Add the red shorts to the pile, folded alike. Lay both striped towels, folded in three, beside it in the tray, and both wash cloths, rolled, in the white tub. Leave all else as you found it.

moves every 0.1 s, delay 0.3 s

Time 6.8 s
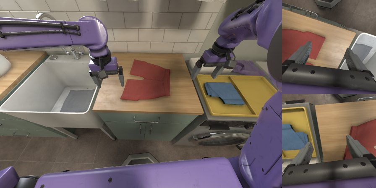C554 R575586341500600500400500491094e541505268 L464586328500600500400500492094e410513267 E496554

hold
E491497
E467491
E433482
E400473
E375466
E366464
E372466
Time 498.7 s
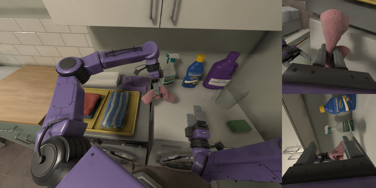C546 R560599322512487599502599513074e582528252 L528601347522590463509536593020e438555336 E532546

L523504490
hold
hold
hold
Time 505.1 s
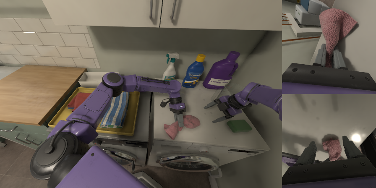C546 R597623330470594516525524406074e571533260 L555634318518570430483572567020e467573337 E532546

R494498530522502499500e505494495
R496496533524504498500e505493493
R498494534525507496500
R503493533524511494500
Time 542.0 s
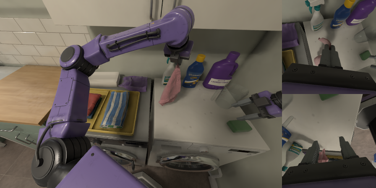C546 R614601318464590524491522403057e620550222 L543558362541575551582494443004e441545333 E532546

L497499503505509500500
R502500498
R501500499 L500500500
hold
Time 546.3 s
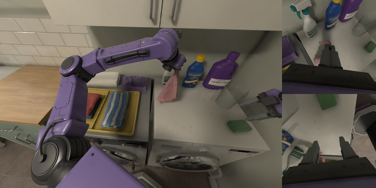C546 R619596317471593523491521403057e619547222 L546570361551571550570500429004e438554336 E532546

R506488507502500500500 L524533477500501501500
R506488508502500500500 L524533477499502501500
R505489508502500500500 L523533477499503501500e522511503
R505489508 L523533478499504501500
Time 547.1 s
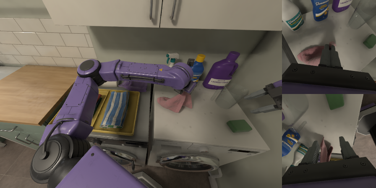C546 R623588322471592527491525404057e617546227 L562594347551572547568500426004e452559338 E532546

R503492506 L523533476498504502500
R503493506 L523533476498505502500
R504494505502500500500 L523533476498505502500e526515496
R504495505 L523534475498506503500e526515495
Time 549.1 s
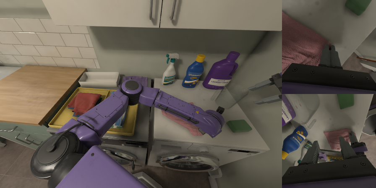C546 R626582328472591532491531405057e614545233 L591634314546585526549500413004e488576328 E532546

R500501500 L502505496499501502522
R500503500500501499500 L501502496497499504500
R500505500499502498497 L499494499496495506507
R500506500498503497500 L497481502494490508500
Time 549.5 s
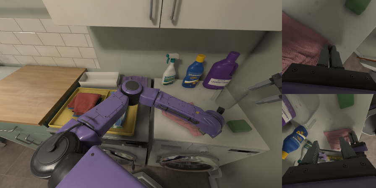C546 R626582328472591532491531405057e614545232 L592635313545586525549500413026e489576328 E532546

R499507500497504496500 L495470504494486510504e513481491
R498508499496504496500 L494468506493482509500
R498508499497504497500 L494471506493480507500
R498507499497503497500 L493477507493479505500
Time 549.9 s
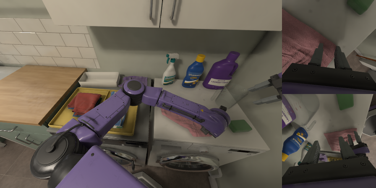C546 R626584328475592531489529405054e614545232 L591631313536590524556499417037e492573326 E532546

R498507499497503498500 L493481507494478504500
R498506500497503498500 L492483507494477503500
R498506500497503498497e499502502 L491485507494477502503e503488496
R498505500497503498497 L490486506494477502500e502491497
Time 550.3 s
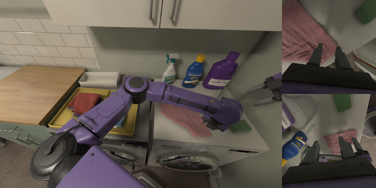C546 R625586328480594529486526404054e613544232 L589622315524594524574498433037e494567323 E532546

R498506499497503498500 L490487506494478503500
R498505499497503498500 L490487506494478503500
R499506499498502497500 L489488506493477503503
R499505499498503497500 L488489506493477502500
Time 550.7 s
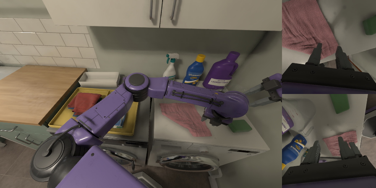C546 R625588328483595526483523404051e613544233 L586617318515596522589496455040e495562322 E532546

R498505499498503498500 L488490507494477502500
R498505499497503498500 L488491507494478502500
R498506499497503498500 L489492507494478503500e499494499
R498506499497503498500 L489493506493477503500
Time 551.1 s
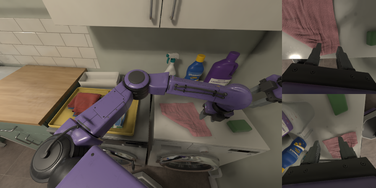C546 R624590328487596524481521404051e613543233 L582614320508598518598496480043e495558322 E532546

R498506499497503498500 L489494506494477503503
R499506499497503498500 L490494506495477502500
R499506499497503498497 L490495506496477501500
R498506499497503498497 L490495507497477499500
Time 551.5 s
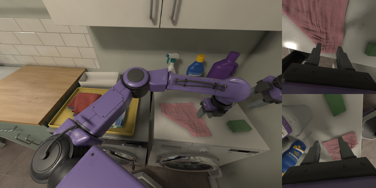C546 R624592327490597521477518404051e612543234 L578611322500599511600499510046e494556321 E532546

R498506499497503498500 L490495507498477499500e490495505
R498506499497503498500 L490495507498477499500e490495505
R498506498497503498500 L490496507498476499500
R498506498497503498500 L491496507498476499500
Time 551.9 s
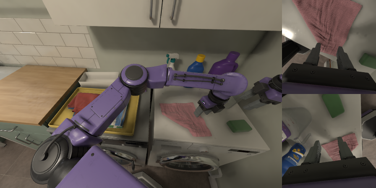C546 R623594327493598518474515405048e611542235 L575609324498600507593499536046e492553322 E532546

R498506498497503499500 L491496507498476499500
R498506498497503499500 L490496507498477499500
R498506498497503499500 L490497507498477498500
R498506498497503498500 L490497508498477498500
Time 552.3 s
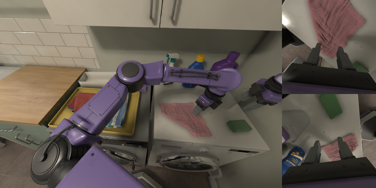C546 R623596327495599515471513405048e610542236 L572608327498600504580499560046e489551323 E532546

R498506499497503498500 L490498507498477499500e489494504
R498506499497503498500 L490497507498476499500e490495504
R499506498497503498500 L490498507498477499500e489495504
R499505498497503499500 L491499506499480499500e490495504
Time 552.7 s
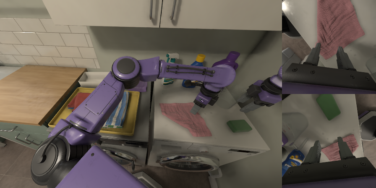C546 R622598326497599511468510406048e610541237 L569607329499600502562499579046e486548324 E532546

R499504498497502499500 L493499505499484499500
hold
L498500502
hold
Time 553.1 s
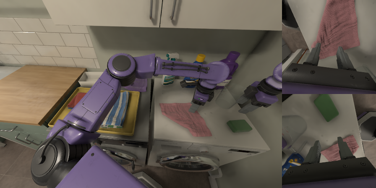C546 R622600325499600508466507406048e609541238 L566607331500600500544500590046e482546326 E532546

hold
hold
B500500501
B500500510
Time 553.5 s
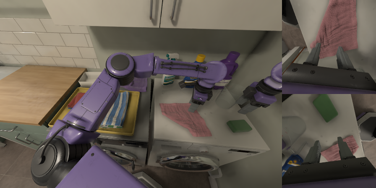C546 R622600325499600507466507406048e608541238 L566607331500600500541500591046e482546326 E532546

B500500527
R499500502 L498500500500499500500 B500500546
R497500503 L497500502 B500500559
B500500563
R498499501 B500500560
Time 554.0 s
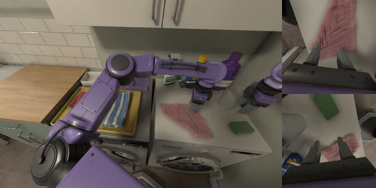C546 R621600326499600508466507406048e607541241 L565607331500600500541500591046e479546326 E532546

L500499499 B500500550
B500500534
R501500498 B500500515
R502500498 L502500498
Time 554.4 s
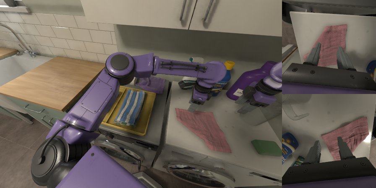C546 R621600326499600507466507406048e608541240 L565607331500600500540500592046e480546325 E532546

hold
hold
hold
R499500500
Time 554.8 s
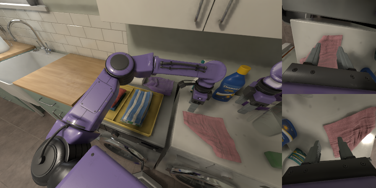C546 R621600326499600507466507406048e608541238 L565607331500600500540500592046e482546326 E532546

hold
hold
hold
R499510501499499500500 L502508503500499500500
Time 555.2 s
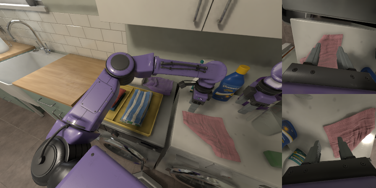C546 R622600325499600507466507406048e609541238 L566607331500600500540500592046e482546326 E532546

R499522503499498500500 L504517507500497500500
R498537504498496500500 L507529512500495500500
R499547505498495499500 L510535515500494500500
R499551505497494499500 L510539515500494500500
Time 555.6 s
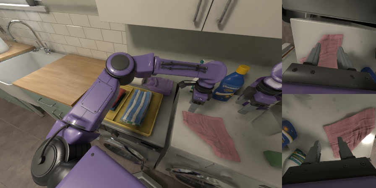C546 R622602326499600507466506406048e609542240 L566608332500600500539500592046e483547326 E532546

R499550505497494499500 L510538514500493500500e513524500
R498545504497494500500 L507536512501493500500e511523500
R498540503497494500500 L506533509501493500500
R499534502498495500500 L504529506501494500500
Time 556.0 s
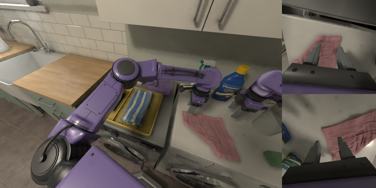C546 R621619327500600504472503404048e608549244 L569621337500600500532500595046e487553326 E532546

R499530500498496499500 L503526503500495500500
R500525500499497499500 L501523502
R500523500 L500521500
R500520500e502513502 L499518500
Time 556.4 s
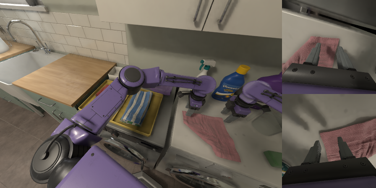C546 R621630328499600501478500403048e608555247 L571630339499600500526500597046e490559325 E532546

R500517500 L500516500
R500512500 L500513500
R500507500 L500509500
hold
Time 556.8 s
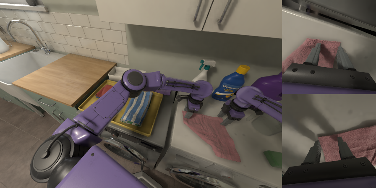C546 R621638328500600500480500402048e608559249 L571638339499600500524500597046e491562325 E532546

R500502500500500500497 L499503500500500499497
R500502500 L500503500500500500496
R500502500500500500493 L500503500500500500492
hold
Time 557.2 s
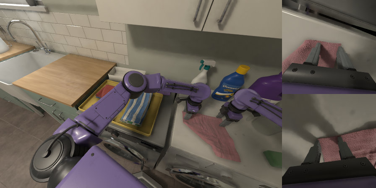C546 R621640328500600500480500402048e608560249 L571639340500600500524500597046e491563326 E532546

hold
hold
R500502501500500500494 L500502501500500500494
hold
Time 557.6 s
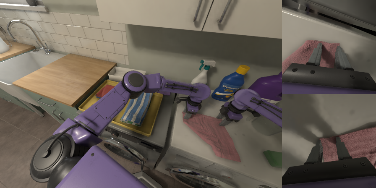C546 R621640328500600500480500402039e608560249 L571639340500600500524500597039e491563326 E532546

hold
hold
R500502500500500500494 L500503501500500500494
hold
hold
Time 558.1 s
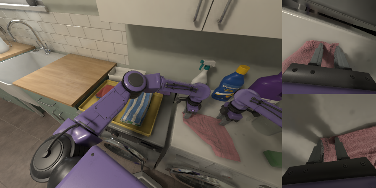C546 R621640328500600500480500402033e608560249 L571639340500600500524500597033e491563326 E532546

hold
R501502501500500501494 L500503500500500501494
hold
hold
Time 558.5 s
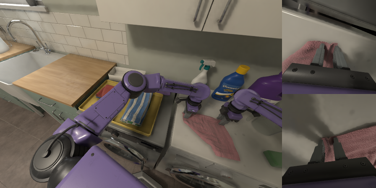C546 R621640328501600500480500402027e608560249 L571639340501600500524500597027e491563326 E532546

hold
hold
R500502501500500500494 L500503501500500500493
hold
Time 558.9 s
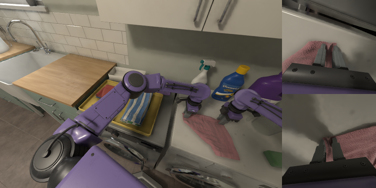C546 R621640328500600500480500402021e608560249 L571639340500600500524500597021e491563326 E532546

hold
hold
R500502500500500500494 L500503501500500500495
hold
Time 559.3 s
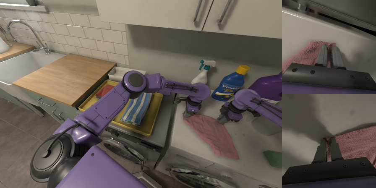C546 R621640328500600500480500402015e608560249 L571639340500600500524500597015e491563326 E532546

hold
hold
R500502501500500500495 L500502501501500501495
R500502501500500500495 L500503501501500501495
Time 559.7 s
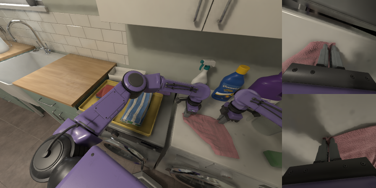C546 R621640328500600500480500402010e608560249 L571639340500600500524500597011e491563326 E532546

hold
L500503501500500500500
hold
R501502501500500500490 L500503501500500500490
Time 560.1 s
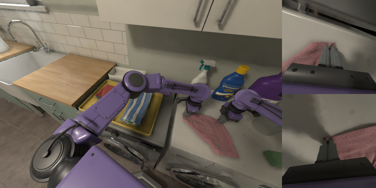C546 R621640328500600500480500402005e608560249 L571639340500600500524500597006e491563326 E532546

hold
hold
hold
hold
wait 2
